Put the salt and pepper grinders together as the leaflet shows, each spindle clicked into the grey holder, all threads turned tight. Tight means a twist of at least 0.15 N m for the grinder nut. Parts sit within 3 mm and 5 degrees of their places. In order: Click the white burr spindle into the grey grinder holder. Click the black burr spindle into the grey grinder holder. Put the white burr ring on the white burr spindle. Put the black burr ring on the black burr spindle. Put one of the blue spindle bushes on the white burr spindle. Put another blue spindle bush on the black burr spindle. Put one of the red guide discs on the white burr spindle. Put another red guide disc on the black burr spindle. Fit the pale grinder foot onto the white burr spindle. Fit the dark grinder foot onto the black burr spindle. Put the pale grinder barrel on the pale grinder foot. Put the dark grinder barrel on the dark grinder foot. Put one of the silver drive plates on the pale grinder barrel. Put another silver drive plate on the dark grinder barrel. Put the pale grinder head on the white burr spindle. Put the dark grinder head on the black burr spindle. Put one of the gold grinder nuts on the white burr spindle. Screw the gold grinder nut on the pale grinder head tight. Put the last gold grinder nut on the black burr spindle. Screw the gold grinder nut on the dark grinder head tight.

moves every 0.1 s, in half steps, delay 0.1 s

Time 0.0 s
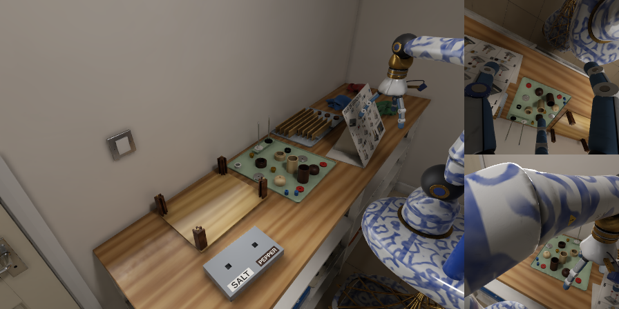C534 R639621481500600500427500431142t500418647i571541647m429541647e667561405

hold
R500494500
R500480500e500482500
R500464500e500464500
R500454500e500454500
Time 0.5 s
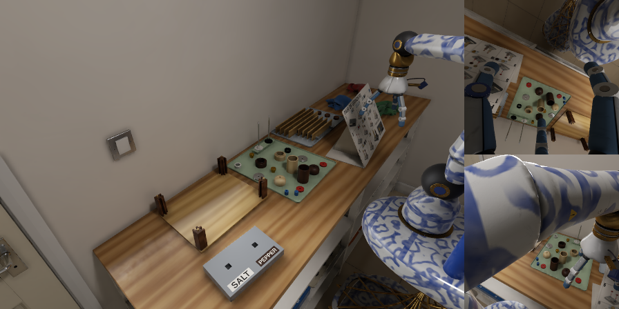C534 R639618481500600500427500431142t500418647i571541647m429541647e667560405

R500458500e500456500
R500466500e500460500
hold
hold
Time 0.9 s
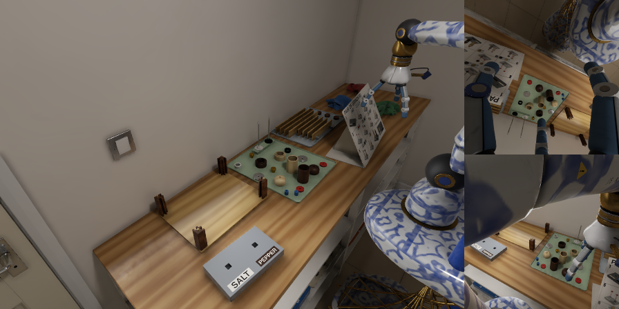C534 R639610481500600500427500431142t500418647i571541647m429541647e667549405

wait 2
R500498500
hold
B505500501
B514500504
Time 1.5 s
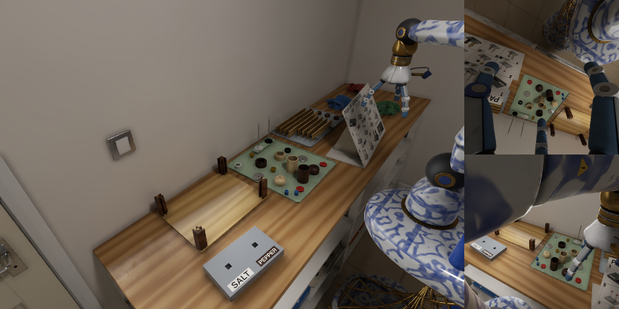C534 R639610481500600500427500431142t500418647i571541647m429541647e667550405

B525499508
B533499510
B539499512
B541499512
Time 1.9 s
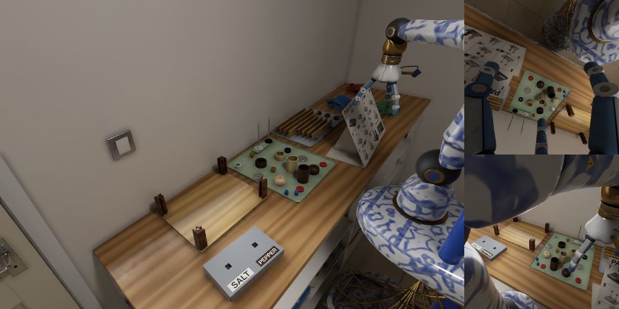C534 R630610488500600500429500430142t500418647i571541647m429541647e658550415

B540499512
B534499510
B527499508
B517499505
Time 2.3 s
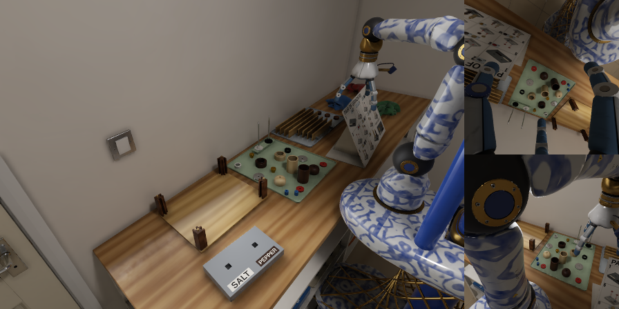C534 R618610498500600500431500427142t500418647i571541647m429541647e649550423

hold
hold
hold
hold
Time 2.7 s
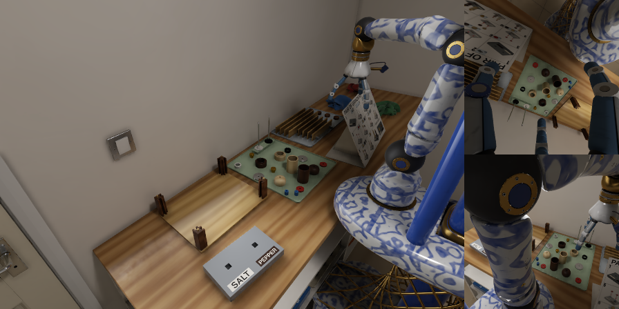C534 R615610500500600500432500427142t500418647i571541647m429541647e646550426

hold
hold
hold
hold
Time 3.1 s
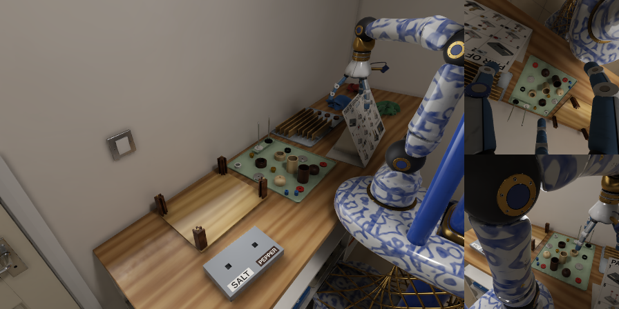C534 R614610501500600500432500427142t500418647i571541647m429541647e646550426

hold
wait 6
R488480511500508500500t500501500i499500500m501500500
R475462526500516500500t500507500i494497500m506497500
R458470544501526502500t500512500i490494500m510494500
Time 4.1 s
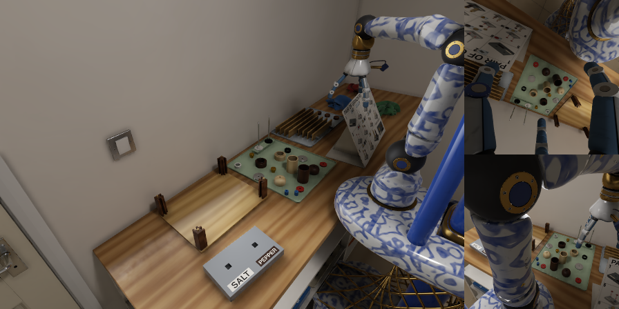C534 R613607502500600500429500429142t500419647i570541647m430541647e645550427

R446488555500534503500t500511500i490494500m510494500
R443496560500538503500t500509499i491495499m509495499
R441498561500538503500t500506500i491495500m509495500
R443498560502538503500t500505500i491494500m509494500
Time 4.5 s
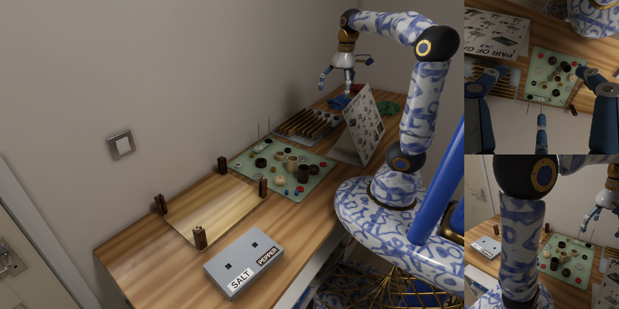C534 R602604513499600500414499448118t500432647i558534647m442534647e633549437

R443498560502538503500t500505500i490494500m510494500
R441498559502538503500t500507500i490494500m510494500
R441498559502538503500t500508500i490494500m510494500
R443498560502538503500t500508500i490494499m510494499
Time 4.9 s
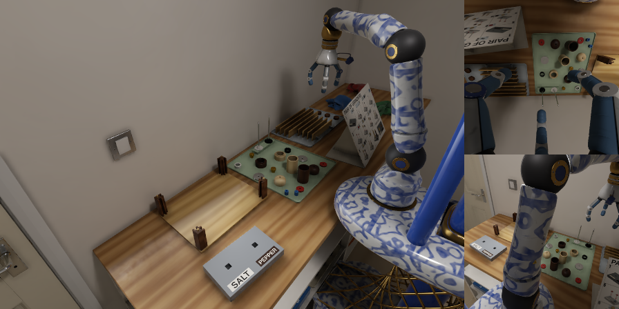C534 R588604527497600501403497477093t500441647i545526647m455526647e617554452

R443496560501538504500t500508500i490494496m510494496
R443498560501538504500t500508500i490494492m510494492
R443498560501538504500t500509500i489494488m511494488
R443498560502538503500t500510498i490494490m510494490
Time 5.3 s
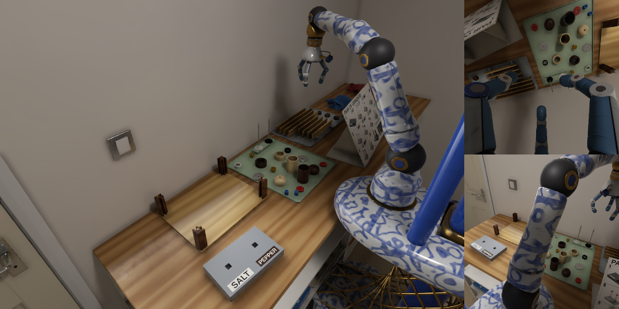C534 R577603538496600502400496502070t500449647i534519641m466519641e608560462

R443498557502536503500t500512492i490495493m510495493
R453500545504530505500t500512489i491495497m509495497
R467500532506524508500t500512488i492495499m508495499
R474498525509520508500t500511493i495497500m505497500
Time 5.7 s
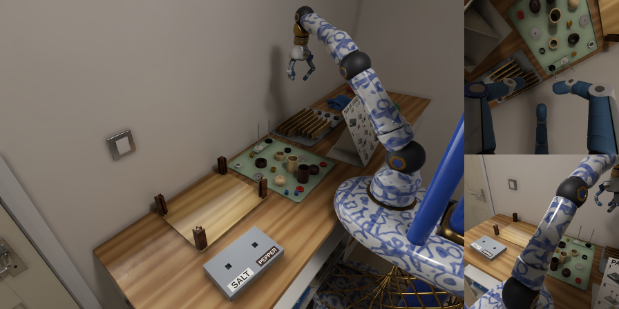C534 R566603550494600506404492527040t500466636i521512633m479512633e600573478

R474498525509518508500t500508496i495497500m505497500
R472500526510518510500t500506499i496498500m504498500
R471500524511520512500t500505500
R473500520511520512500t500505500
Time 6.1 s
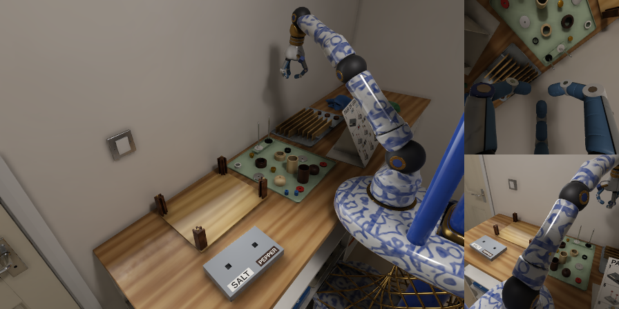C534 R561603554489599512409485538027t500474633i517510633m483510633e599576480

R473500520510518510500t500507500
R473502520510518510500
R472502519508518511500t500503498i495497497m505497497
R470502517507518512500t500501500i500500499m500500499
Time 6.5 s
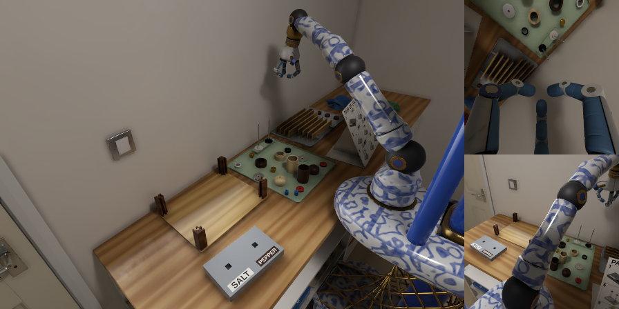C534 R554603559484596522417474550020t500481632i515509632m485509633e597576479

R472504516506518511500t500501500i501500500m499500500
R472506513506518511500i502501501m498501501
R473508510506518511500
R473506510503518510500
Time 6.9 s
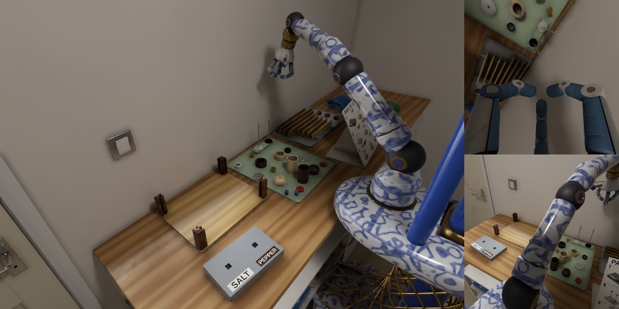C534 R548604562480594527426467558020t500482633i515509632m485509632e596577479

R471508512503520510500
R460516507500524513500
R450522497496530515500
R445534483490534513500
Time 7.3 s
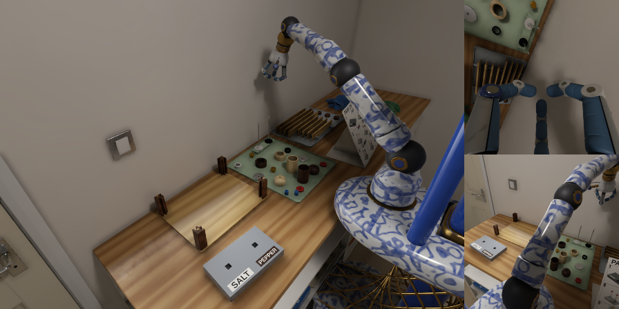C534 R541607563477592531439461569020t500482633i515509632m485509632e593578479

R447546472484534509500
R449564465480532503500
R457584465476530498500
R465600473478524494500
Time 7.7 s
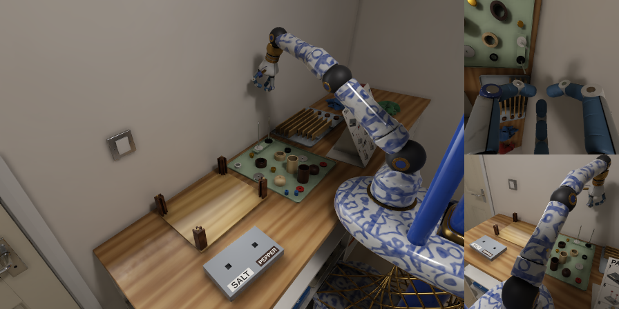C534 R529621557481595523462471588020t500482633i515509632m485509632e585585478

R474606479480518490500
R484608485483512490500e466554515
R490608493486506491500
R495592496488502491500
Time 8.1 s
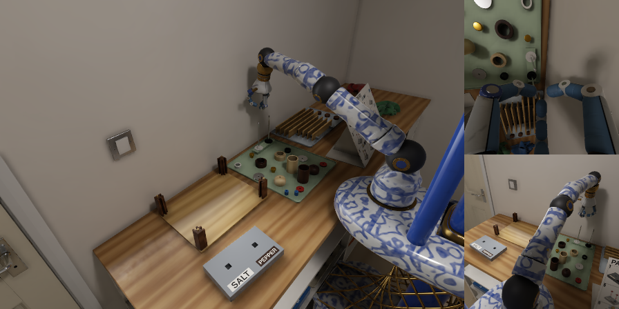C534 R525640554488598514469483594020t500482633i515509632m485509632e580593480

R498572497492502493500
R500540500
R502512499497500500500
R502500499
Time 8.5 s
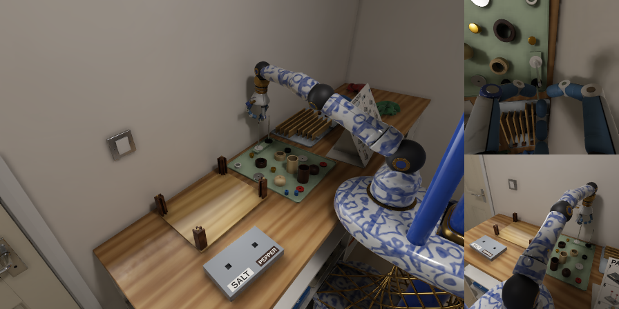C534 R525653553492599509470489595020t500482633i515509632m485509632e577601483

R500500500500500500500
hold
hold
hold
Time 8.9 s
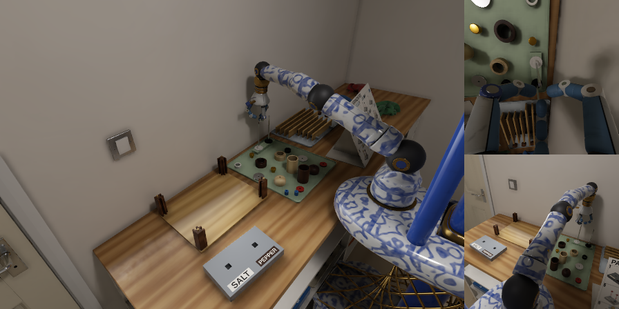C534 R525653553492599509470489595020t500482633i515509632m485509632e577601483

R498520501499500498500
R497544500496500498500
R498562501495500496500
R500568500495500496500
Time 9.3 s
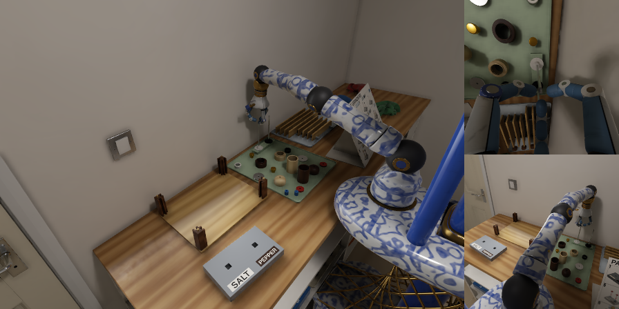C534 R524659553494600507470491595020t500482633i515509632m485509632e577603484

R500572500495500496500
R500572500
R500560500498500497500
R500546500
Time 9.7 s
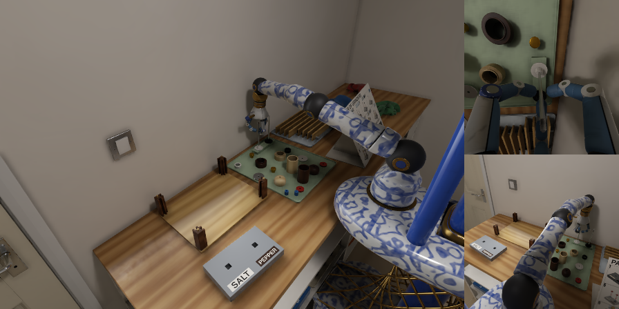C534 R524675553497600504470496595020t500482633i515509632m485509632e575611486

R500526500
R500508500
hold
hold
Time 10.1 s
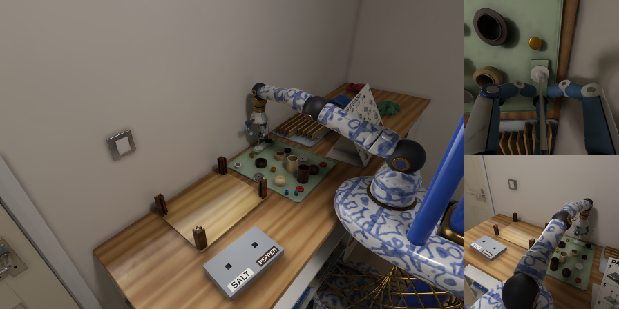C534 R524679553497600503470496595020t500482633i515509632m485509632e575613486

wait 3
R500498500t500505500i496498500m504498500
R500496500
Rt500505500
Rt500504500i496498500m504498500
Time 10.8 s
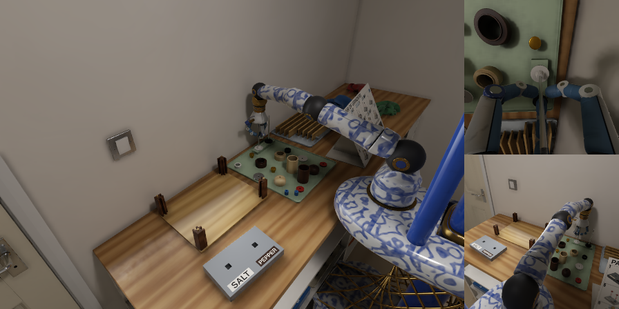C534 R524678553497600503469496595013t500486633i513507632m487507632e575613486

Rt500504500i496498500m504498500
Rt500504500i496498500m504498500
Rt500505500i496498500m504498500
Rt500499500i500499500m504498500
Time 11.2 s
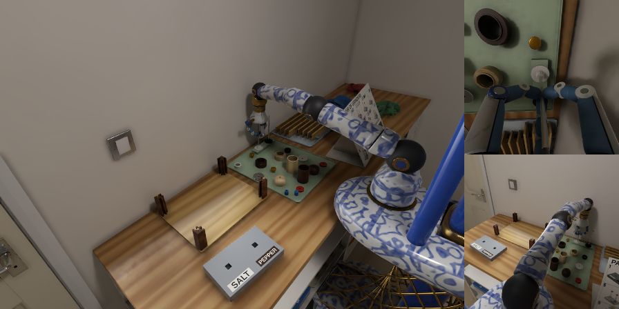C534 R524678553497600503470496595004t500491633i509505633m491505633e575613486

Rt500502498i497498497m503498497
Rt500506494i491494492m508495492
Rt500511492i486492488m512493488
Rt500508494i489494492m509495492
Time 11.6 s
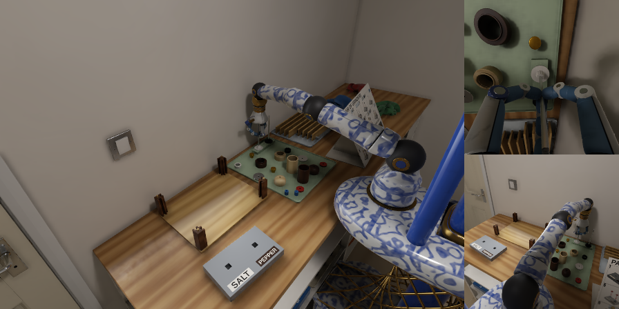C534 R524678553497600503470496595001t500491632i508504631m493504631e575613486

Rt500508495m509495493
R500498500
hold
Ri489494491m510494492
R500484497t500508494i489493491
R498456491t500509494i488493491m511494491
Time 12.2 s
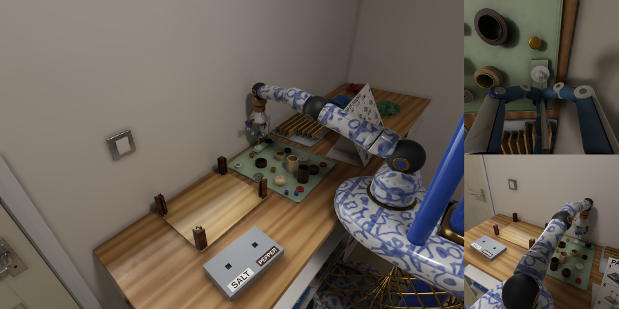C534 R524678553497600503470496595001t500492632i508505632m493504631e575613486

R492438469i488493490m511493491
R485442434500502500500
R479448406t500510493i487492489m512493490
R478452394t500511492i486491488m513492489e481418404
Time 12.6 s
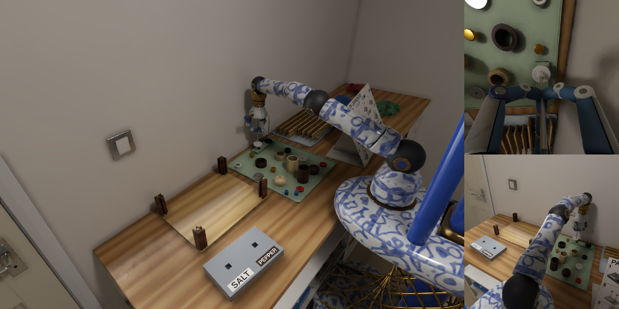C534 R523668546497600503470496595001t500492632i508505632m493504631e573603479

R480456396499502498500e486434408
R477458395499504498500e495442416
R475456396
R477456395
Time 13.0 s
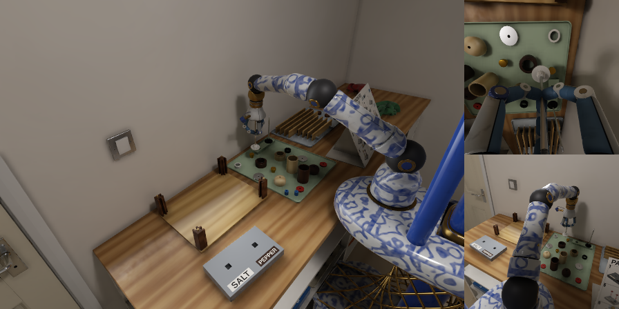C534 R518658522497600503472496596001t500492632i508505632m493504631e571584456

R477458395499502498500
R477460395
R477464395499502498500
R477468392500502500500
